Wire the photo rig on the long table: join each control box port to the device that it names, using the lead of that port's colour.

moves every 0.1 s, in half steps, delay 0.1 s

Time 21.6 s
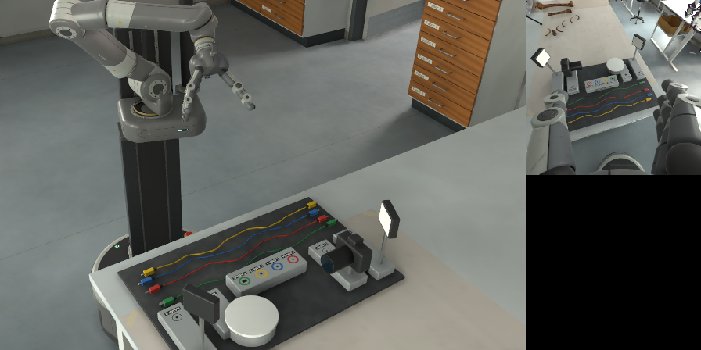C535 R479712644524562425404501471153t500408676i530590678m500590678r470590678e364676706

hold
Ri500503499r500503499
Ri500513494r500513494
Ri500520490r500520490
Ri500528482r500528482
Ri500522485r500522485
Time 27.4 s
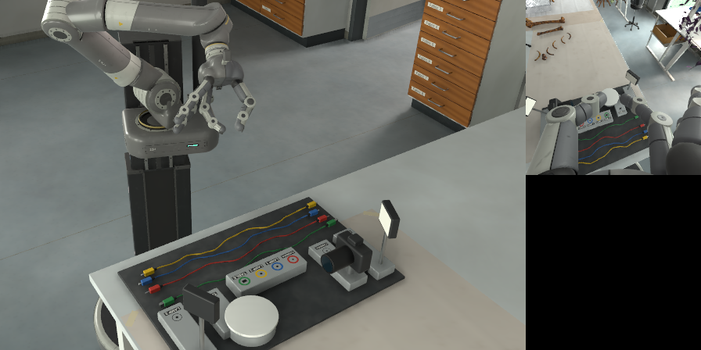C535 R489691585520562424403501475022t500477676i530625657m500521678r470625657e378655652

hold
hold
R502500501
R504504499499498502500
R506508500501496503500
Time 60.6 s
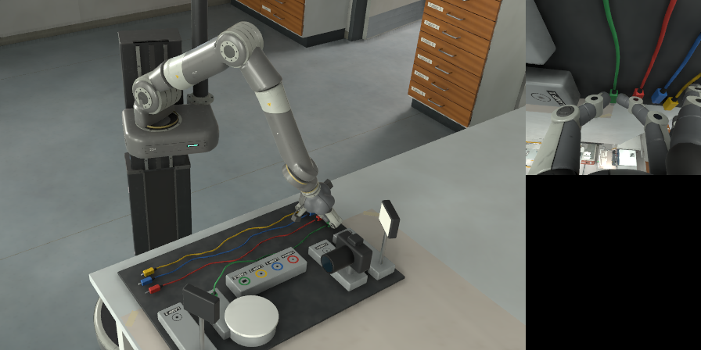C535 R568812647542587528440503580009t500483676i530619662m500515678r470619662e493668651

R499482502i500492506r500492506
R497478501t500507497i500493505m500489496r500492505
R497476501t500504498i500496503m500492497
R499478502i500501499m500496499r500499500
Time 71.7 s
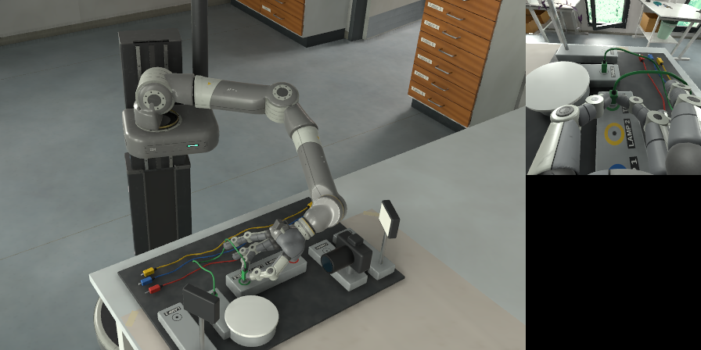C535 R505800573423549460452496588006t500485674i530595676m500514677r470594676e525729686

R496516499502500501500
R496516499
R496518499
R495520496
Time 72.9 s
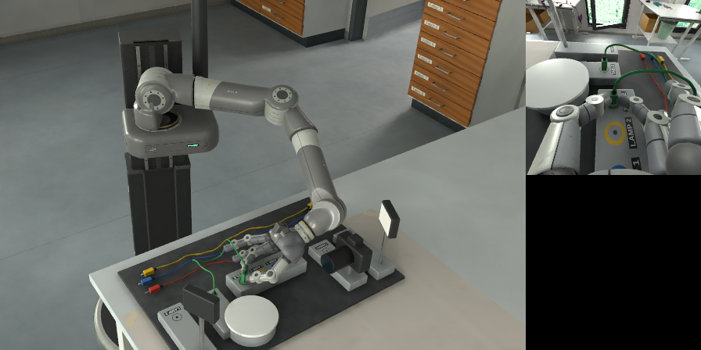C535 R505802573422548460452496588006t500485674i530595676m500515677r470594676e525731685

R498500499
hold
hold
Rt500518492m500470485
Rt500501500m500499500
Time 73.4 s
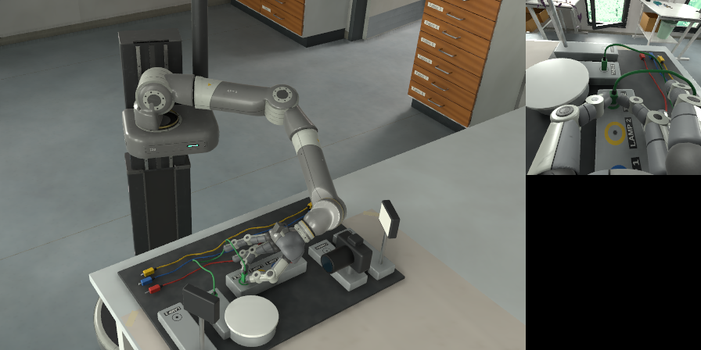C535 R505802573422549460452495588006t500485674i530595676m500515677r470594676e525730685

Rt500499500m500501500
R498502499t500498500m500502500
Rt500497499m500502499
Rt500494500i500508496m500505500r500509496
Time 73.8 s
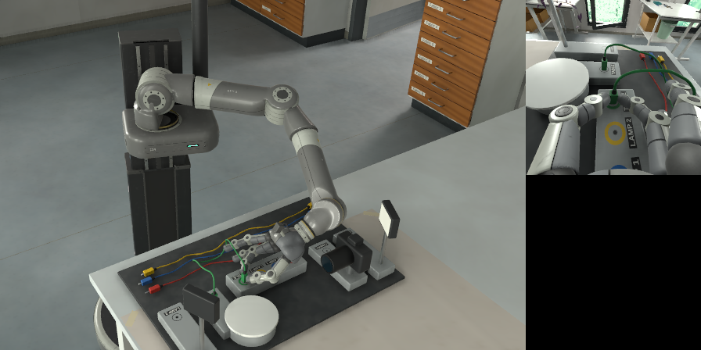C535 R505802573422549460452495588012t500482675i530595676m500517678r470594676e525730685

Rt500492501i500517491m500506500r500519490
Ri500517490r500520489
Rt500496501i500516490r500516489
Ri500512491r500511491
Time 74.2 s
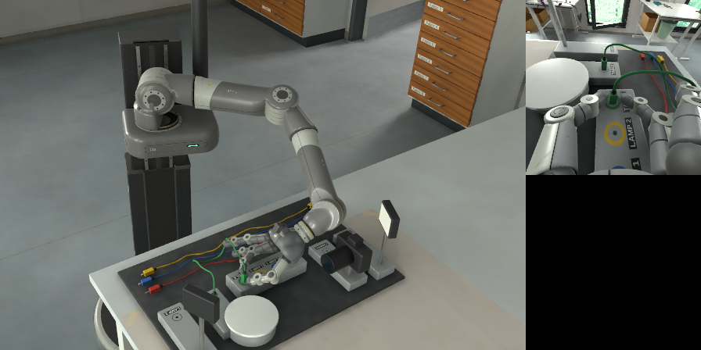C535 R505802573422549460452495588024t500475675i530611668m500523678r470613666e525730685

R502496501i500511491r500505496
R502492501i500508493
R503484503
R505474504r500505496
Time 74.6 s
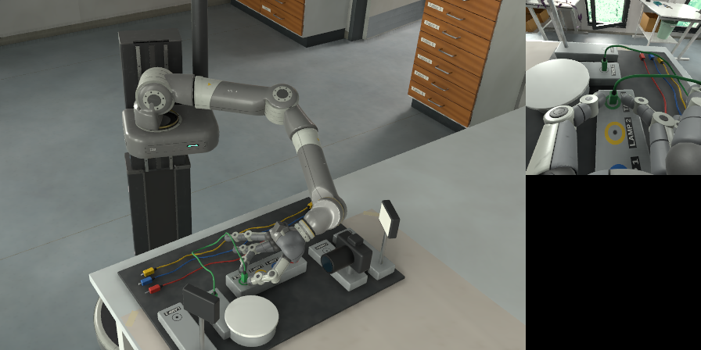C535 R505801573422549460452495588026t500475675i530623659m500523678r470619662e525730685

R507464504r500505496
R511456506
R515446507
R520434511
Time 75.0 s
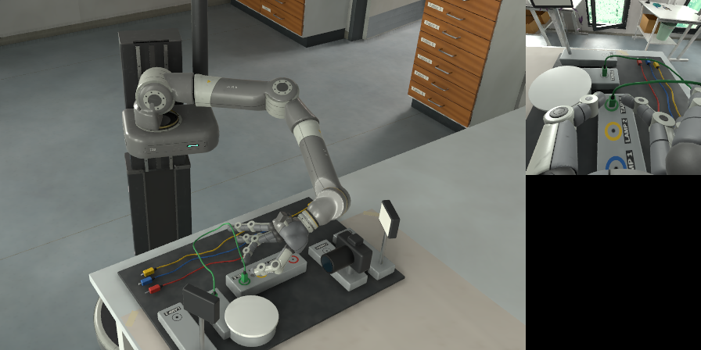C535 R508792574423549460452495587026t500475675i530624657m500524678r470624658e525725687

R522434511
R518444510
R513458506e497470503
R507474504e497478501
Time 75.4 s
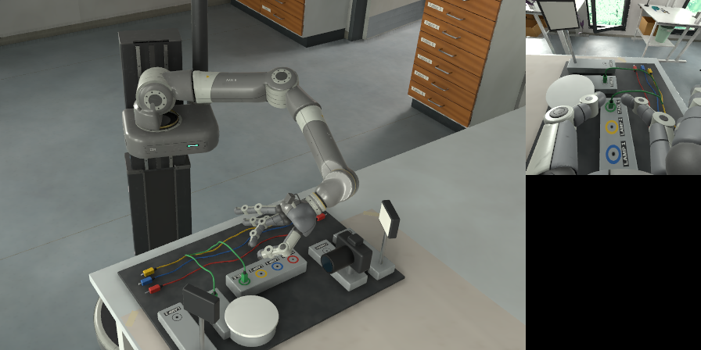C535 R512779576423549460452495587026t500475675i530624657m500524678r470624657e525718689

R503486503e499494502
R502492501
hold
hold
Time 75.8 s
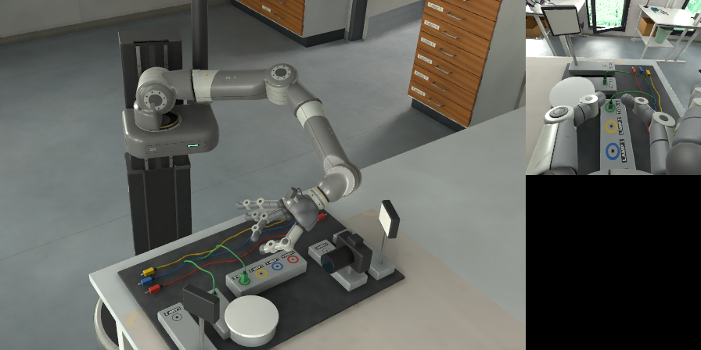C535 R513776577422549460452495588026t500475675i530624657m500524678r470624657e525715690

R500500500
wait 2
R492484499502500494500t500501500m500497500
R482466498504498489500t500509497i500496504m500485495r500496503
R460456500507496483500t500503500i500500501m500495499r500499500
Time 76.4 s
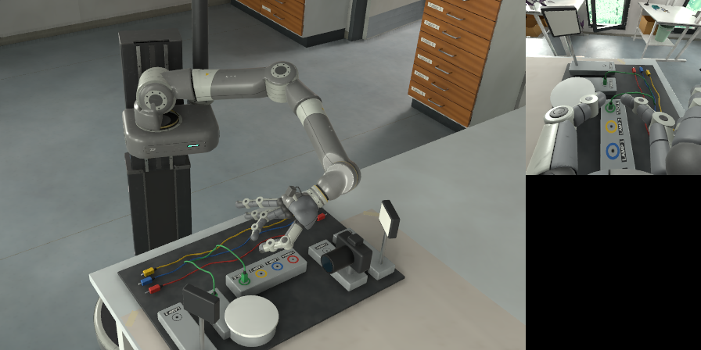C535 R512773576424551460452496587024t500475675i530624657m500522678r470624657e525713690

R437458499509496480500t500512496i500495504m500483494r500495504
R415472498509496478500t500497502i500502498m500507503r500503498e482432522
R400490497509496480500r500503498e484448518
R396498498509498480500i500503497e482446505
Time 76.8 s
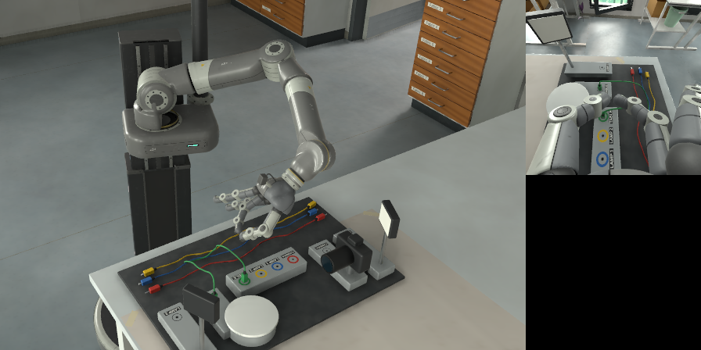C535 R496767576434565462448498586009t500481674i530619662m500513675r470623658e521698695

R396502498508498482500t500497501i500505496e474434489
R394504495508496482500e469430478
R394506495508496482500i500503497e464428469
R398510497508498482500i500504496
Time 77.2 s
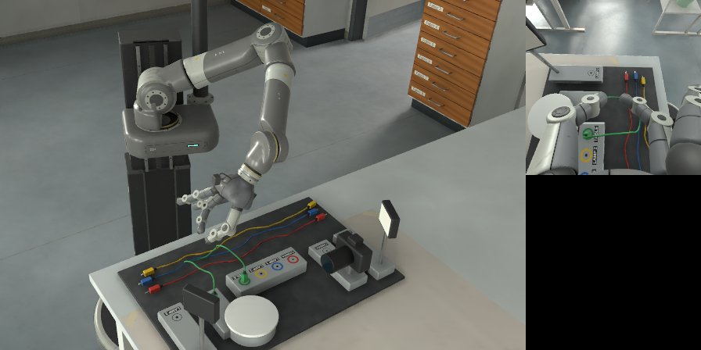C535 R473768575446576465446500584021t500477676i530622660m500521678r470624658e516684693

R404520498507498483500i500504496
R419540497504498487500i500505496
R440558497504498489500
R460570500504498493500
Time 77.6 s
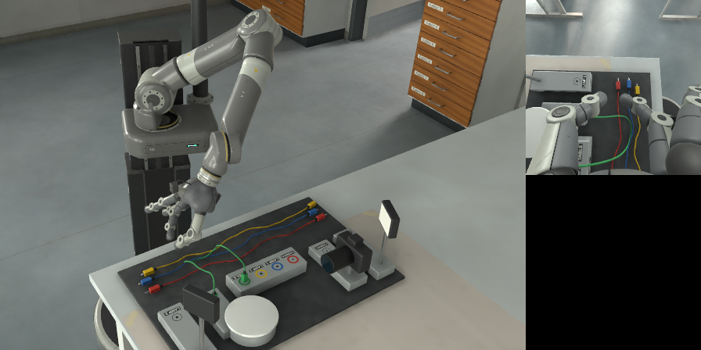C535 R454775574456584468445503583021t500477676i530623659m500521678r470624658e507671682

R477574499501498496500
R487576500501500496500
R493574502
R494566500501500498500
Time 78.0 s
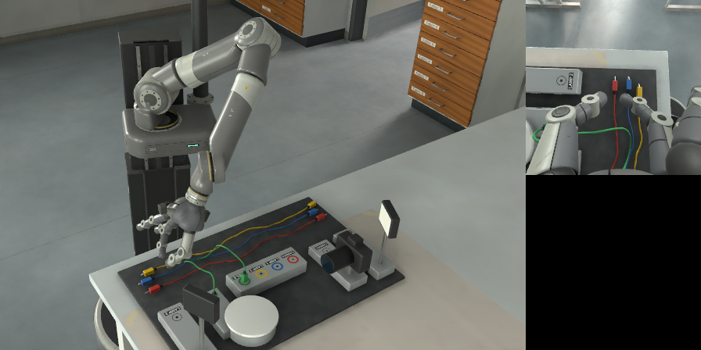C535 R449792574459586469444503583021t500477676i530625657m500521678r470624658e505672670

R496556501
R496542501501498498500
R498528499
R498518499501500498500
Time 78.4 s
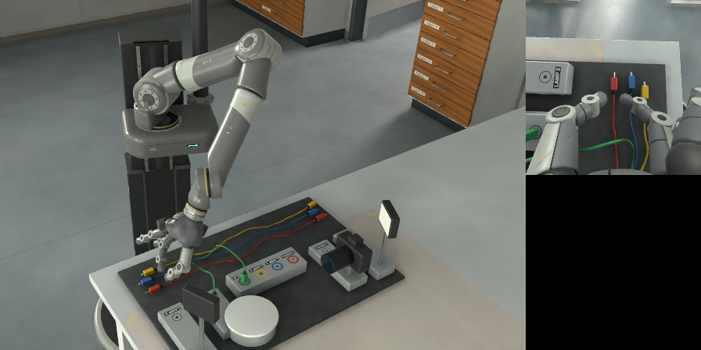C535 R448803574460586469444503583021t500477676i530625657m500521678r470624658e506677663

R500510500
R500506500
hold
hold
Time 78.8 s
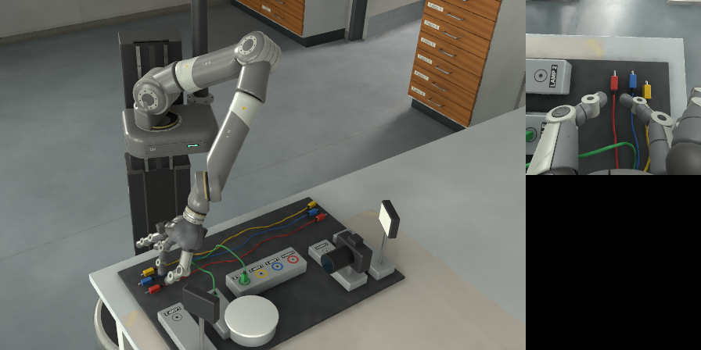C535 R448806574460586470444503583021t500477676i530625657m500521678r470624658e506678660

hold
R486500506505500504500e493496489
R472502510511500506500e495502484
R458504512514500509500e501514484
R453506514517500512500
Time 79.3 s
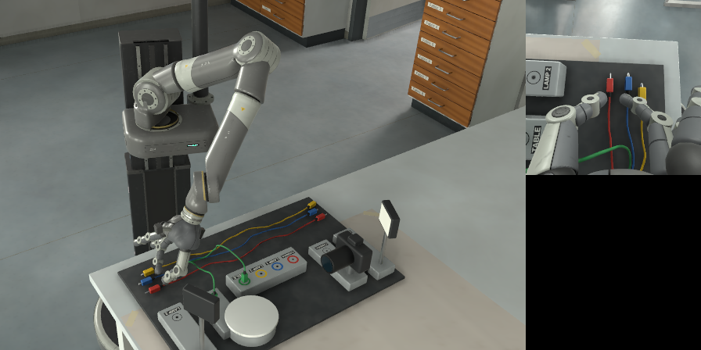C535 R445806575458587473444499583021t500477676i530625657m500521678r470624658e505678659

R465510512514500509500
R477514505509500505500
R489514503
R497508501
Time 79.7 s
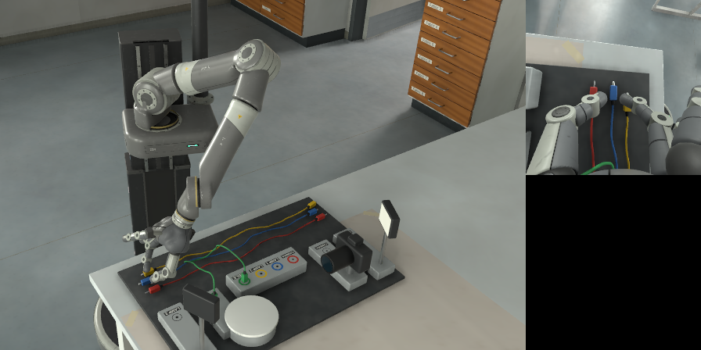C535 R436808578453586482444487582021t500477676i530625657m500521678r470624658e506682654

R500504500
R500502500
hold
R503500499
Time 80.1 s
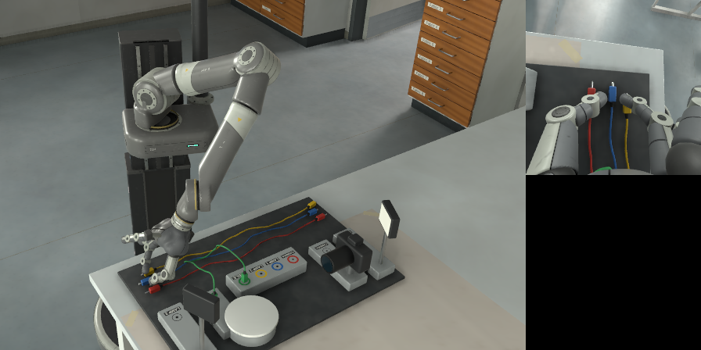C535 R436809578452586482444486582021t500477676i530625657m500521678r470624658e506683653

R504500495
R504500493
R506500489
R509500486
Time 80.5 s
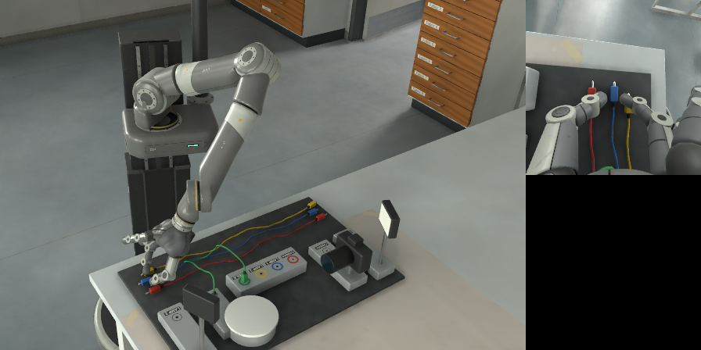C535 R437809577452586482444486582021t500477676i530625657m500521678r470624658e506684653

R509500486
R507498490t500499500
R504492495
R503486499
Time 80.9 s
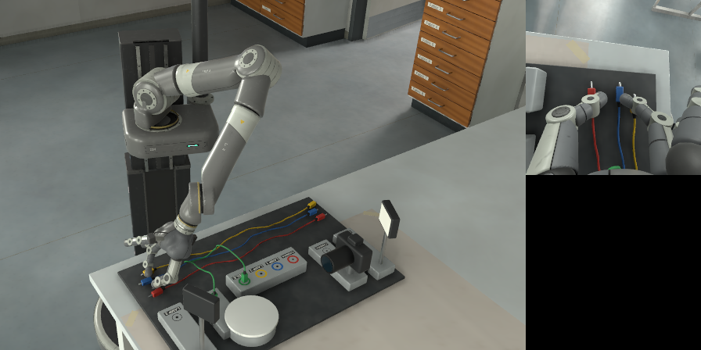C535 R439809574452586482444486582021t500477676i530625657m500521678r470624658e507685653

R511484497494500498500
R525486495489500494500
R535490490488500492500
R535494488487500489500
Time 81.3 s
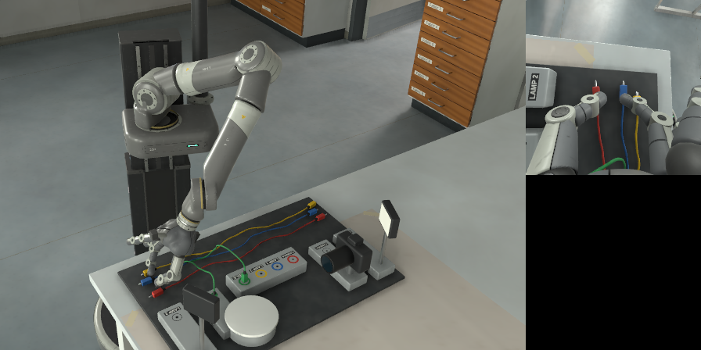C535 R442806573454586478444491582022t500476676i530625657m500521678r470624658e507683656

R531498489488500492500
R521500492491500495500
R516500495495500496500
R509500497497500497500
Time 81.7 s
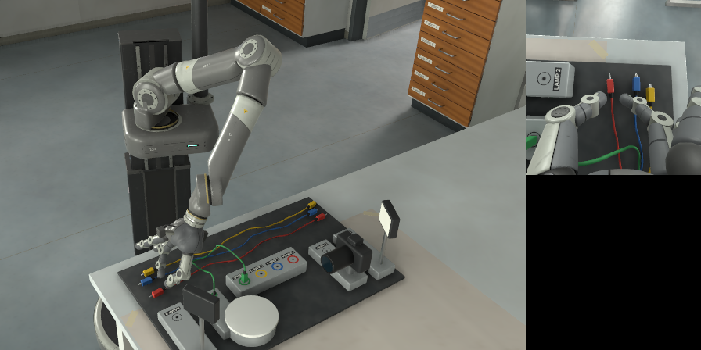C535 R449805571459586471444501583022t500476676i530625657m500521678r470624658e507680659

hold
hold
R501500498
hold
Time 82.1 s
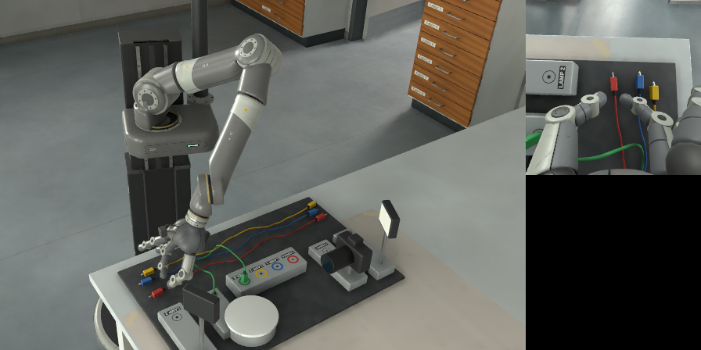C535 R450805570460587470444503583022t500476676i530625657m500521678r470624658e506680659

R500500500
hold
R498500499
R489504494500494500500
R478510489500488500500
R471514486500486500500
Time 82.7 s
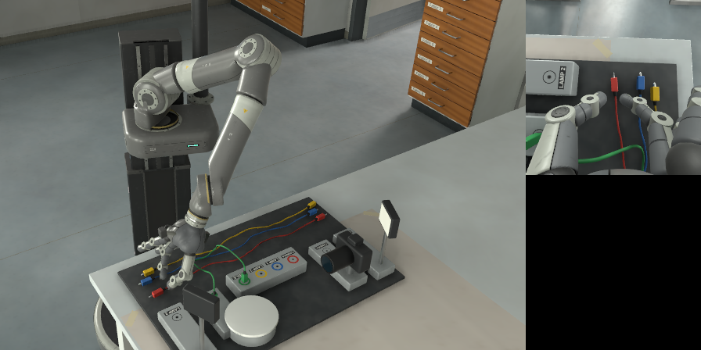C535 R449806570461587469442503582022t500476676i530625657m500521678r470624658e505679658

R471518486500486500500
R482518492
R494516498
R500512500500498500500
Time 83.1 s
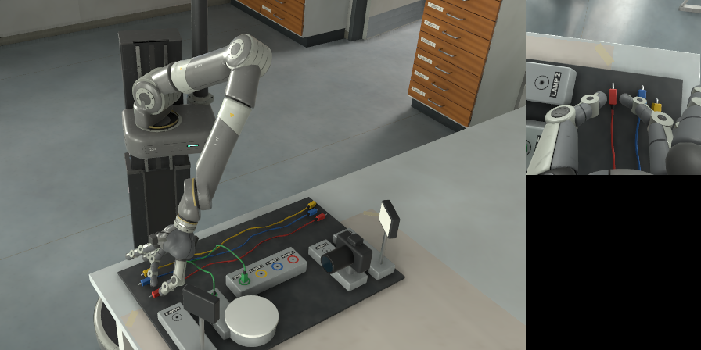C535 R444810567464587466435503576022t500476676i530625657m500521678r470624658e499676649

R500510500
R497508501
R499506502
hold
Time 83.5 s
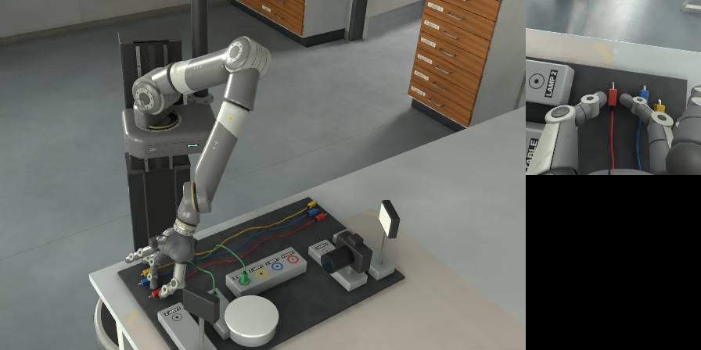C535 R443812567464587465435503576022t500476676i530625657m500521678r470624658e499677648

hold
Rt500505500m500496500
hold
hold
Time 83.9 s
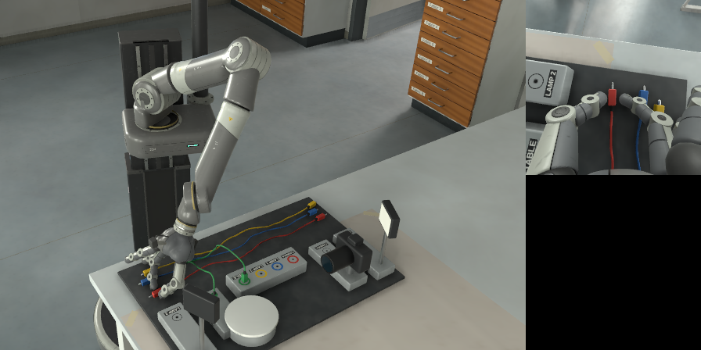C535 R443812567464586465435503576020t500478676i530625657m500520678r470624658e499677648

Rt500505500m500495500
Rt500505500m500495500
Rt500505500
Rt500499500m500494500
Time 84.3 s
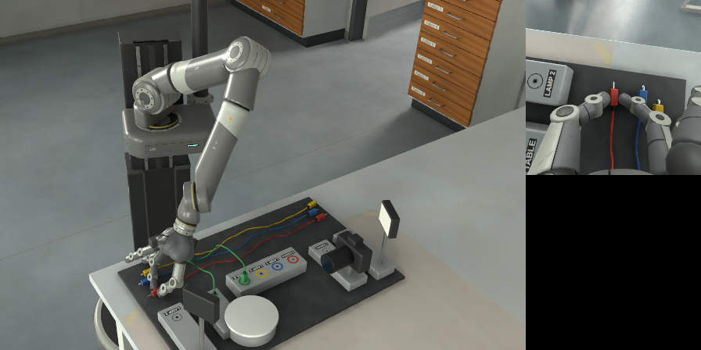C535 R443812567463586465435503576013t500483676i530625657m500519679r470624658e499677648

Rt500499500m500497499
Rt500504498i500498501m500492497
Rt500509497i500495504m500487495r500496503
Rt500511496i500493506m500484493r500492507
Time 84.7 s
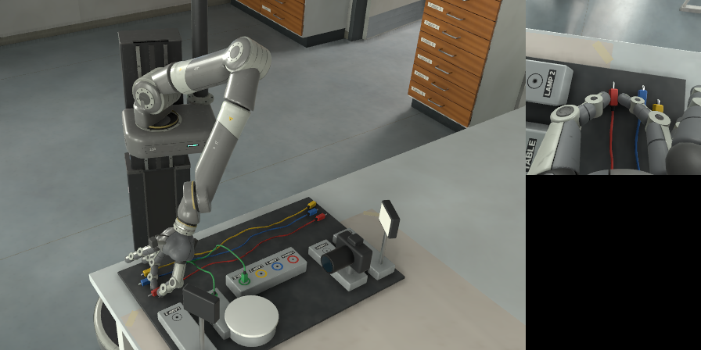C535 R443812567463586465435503576012t500483676i530623658m500518678r470624658e499677648

Ri500492506r500490508
R500500500i500492506m500485494r500492506
R500496500i500492506m500486495r500491506
R500490500i500492505r500492506
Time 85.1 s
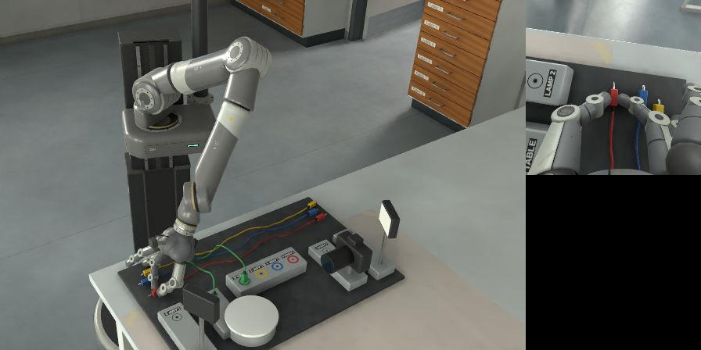C535 R443812567464587466435502576009t500484676i530614665m500516678r470616664e499677648

R500484500i500492505r500492505
R498480499i500492505r500492505
R497476501t500507498i500492505m500490497r500495503
R499476502t500504499i500492505m500494498r500495503
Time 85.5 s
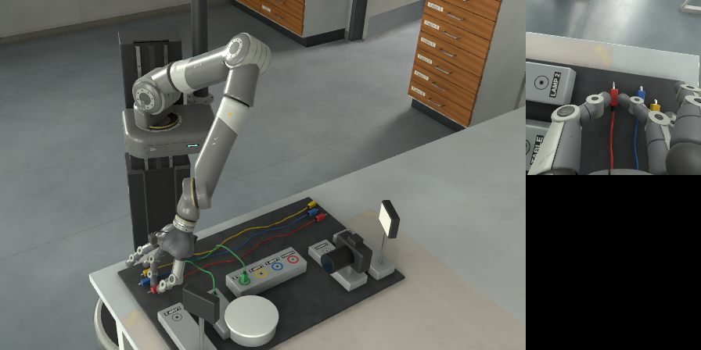C535 R443808567464587465435503576009t500484676i530605671m500516678r470606671e498675650

R499480502i500495503r500497501
R497488501i500499500r500499500
Ri500502499
Rt500505498r500499500
